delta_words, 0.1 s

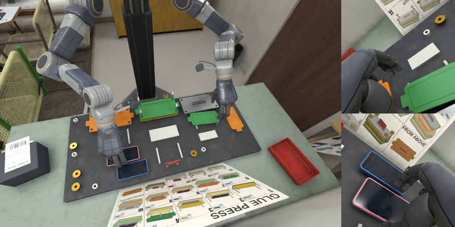R -159 596 196, 1 100 -2, 25 -2 -97, 62, tips 15 8 124, 23 85 126, 6 85 125, -10 40 67, -21 39 60. L 231 558 388, 0 100 -2, -25 2 97, 70, tips 15 -5 124, 24 -90 125, 6 -89 125, -10 -40 66, -22 -39 59. Base. Camera 654, 4 84 54, 100 -5 0

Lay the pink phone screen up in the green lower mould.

R down 6 away 1 open 1t500500500i500500500m500500500r500500500l501500500 L right 0 open 1t500500500i500500500m500500500r500500499l501500500 B500500500
